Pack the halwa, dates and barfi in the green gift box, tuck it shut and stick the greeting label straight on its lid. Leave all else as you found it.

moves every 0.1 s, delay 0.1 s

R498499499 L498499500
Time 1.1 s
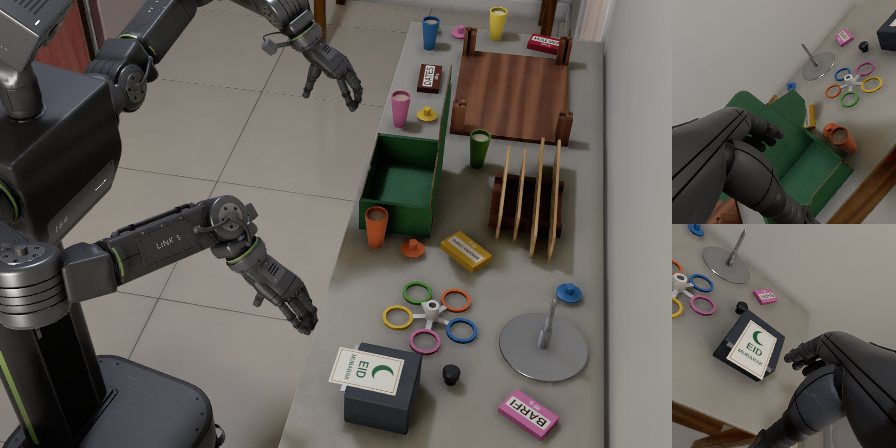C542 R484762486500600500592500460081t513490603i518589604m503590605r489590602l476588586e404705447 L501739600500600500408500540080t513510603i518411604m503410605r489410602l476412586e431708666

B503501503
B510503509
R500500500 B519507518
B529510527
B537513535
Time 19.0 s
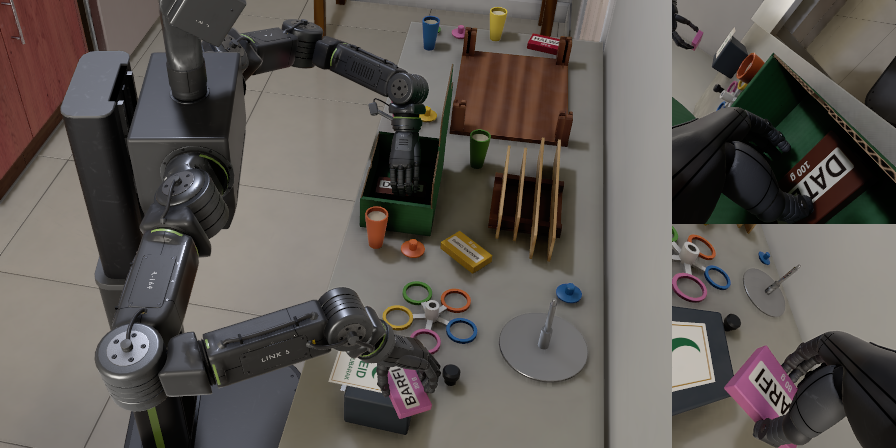C542 R533773458506598483592501539049t514509605i517570605m503570605r489567602l477566592e436735437 L539801612511599498519500598045t513491604i518432605m503432605r490432602l477430592e483756680

R542499516501494499500 L500456505500498499500l500497500e502478507
R535498514 L500453511500495498500l500498500e496472512
R524498510500497499500t499512499r501499500 L500456519500491496500r500499500
R513498507 L501462528500487495500
L502469534499485493500l500499500
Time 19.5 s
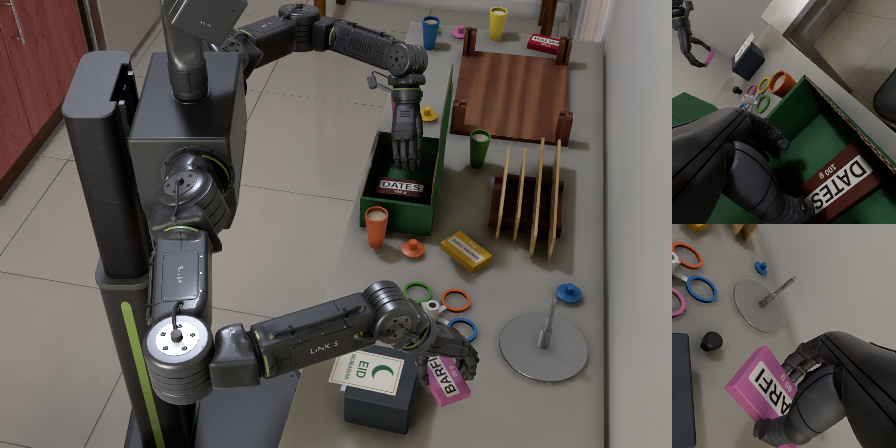C542 R547773463507599485590500545049t513509605i517570605m503570605r490567602l477566592e452730436 L540784616514599499513499599052t513494604i518429605m503428605r490428602l477426592e482748684

L503476536499484493500l501500500
L502483533500485494500
L502488526500488495500
L501493518500492496500
L500496510l499500500
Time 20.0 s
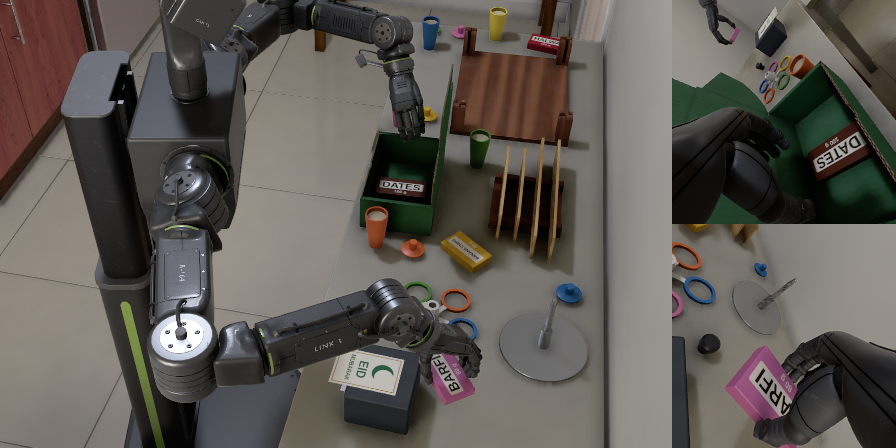C542 R548773464508598484589500545049t513509605i517570605m503570605r490567602l477566592e454730437 L541776628522598502494499600052t513494604i518429605m503428605r490428602l477426592e472741690

R499499500 L500498505500498499500
L499499502
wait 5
R498499500
Rt498512499i500494500m501495499r500499500
hold
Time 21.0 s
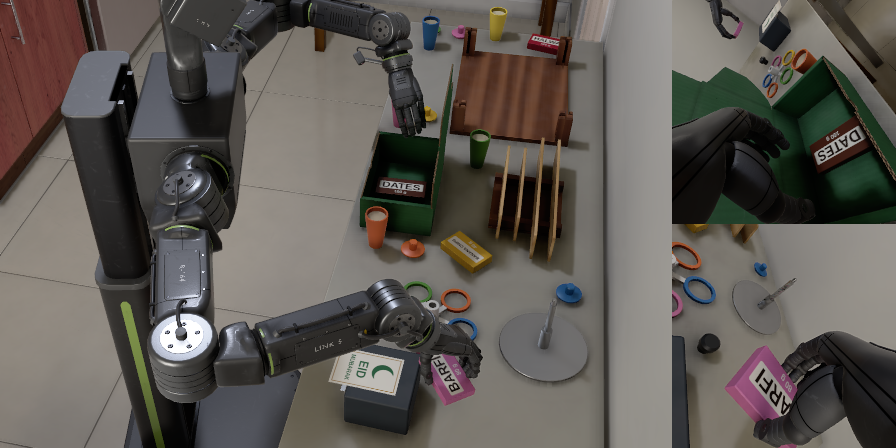C542 R548773464508598484589500545049t513509605i517570605m503570605r490567602l477566592e453730437 L541775630523597503491499600052t513494604i518429605m503428605r490428602l477427592e469740691

hold
hold
B500503499
B499509496
R499498501t501512499 L498500501 B498514494
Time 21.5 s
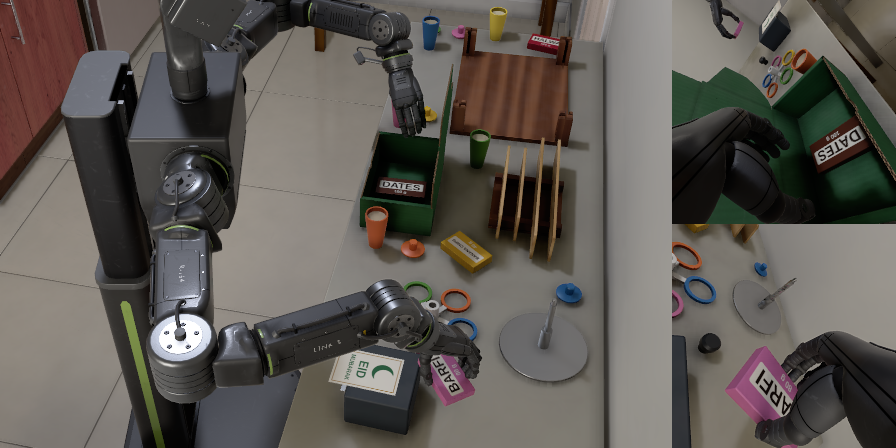C542 R547774464508598484589500545049t512509605i517570605m504570605r490567602l477566592e453730437 L542775630523597503491499600052t513494604i518429605m503428605r490428602l477427592e470740691

B497519492
L498500502 B497525490
B496530488
B496534486
B495538484
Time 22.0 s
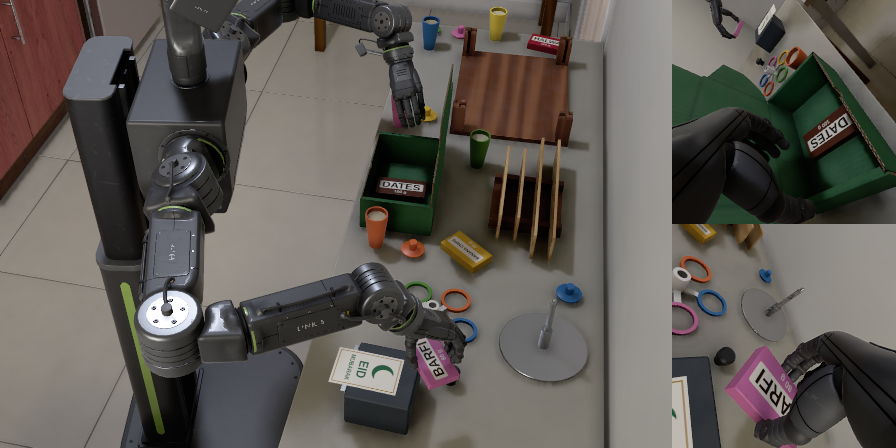C542 R542773473507598484591500541049t513509605i517570605m504570605r490567602l477566592e447730448 L542775639523597502495499600052t513494604i518429605m503428605r490428602l477427592e472740702

B495543482
B494548480
B494552478
B494555477
B493558476
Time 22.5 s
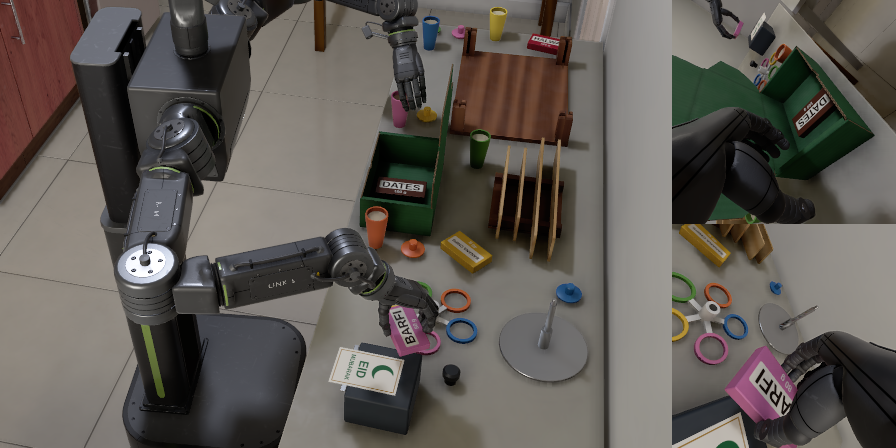C542 R532773490506598483594500534049t513509605i517570605m504570605r490567602l477566592e436730471 L544775656523597500502499600052t513494604i518429605m503428605r490428602l477427592e479740723

B493561474
B493564473
B493567472
B492569472
B492571471
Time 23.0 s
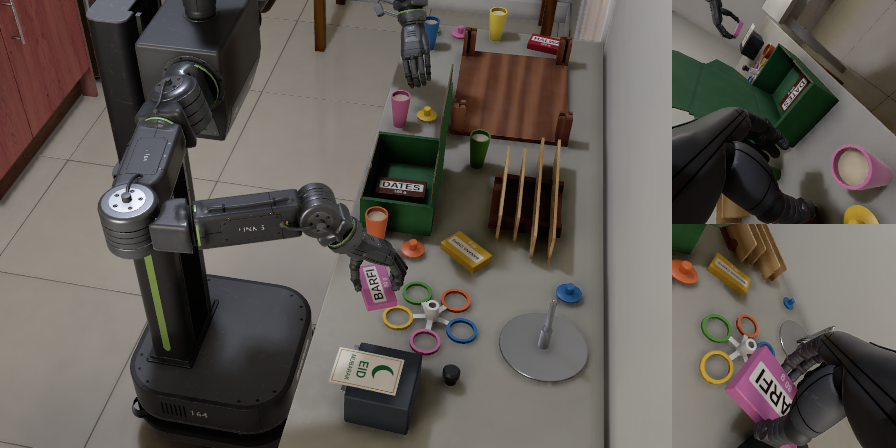C542 R520773515504598483597500525049t513509605i517570605m504570605r490567602l477566592e424730505 L550775678523597498513499599052t513494604i518429605m503428605r490428602l477427592e492740751

B492572470
B492573469
Rt502512499i500494500m500494499r499499500 B492573469
B492573470
B492573470
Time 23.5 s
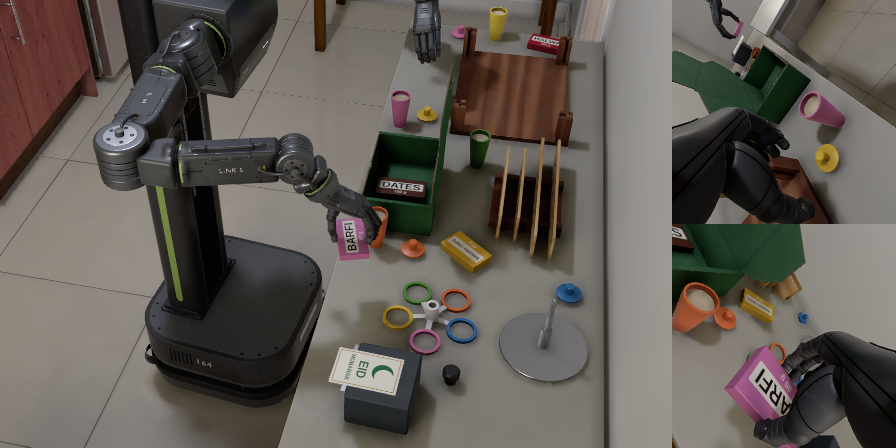C542 R511773545502598482599500513049t514509605i517571605m504570605r489566602l477566592e413730546 L559775704523597495524499597052t513494604i518429605m503428605r490428602l477427592e509740782

B492573470
Rt499512499 B492572470
B492570470
B492568471
B493566472
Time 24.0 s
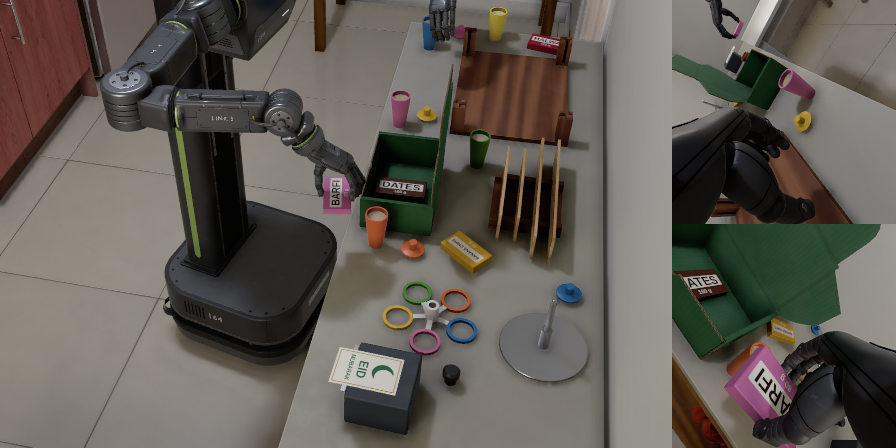C542 R504773575500598482600500502049t514509605i517570605m504570605r489566602l477566592e408730587 L571775728522597492535499594052t513494604i518429605m503428605r490428602l477427592e530740811

L499499500 B493564474
B493561475
B493557476
B494554477
B494551479
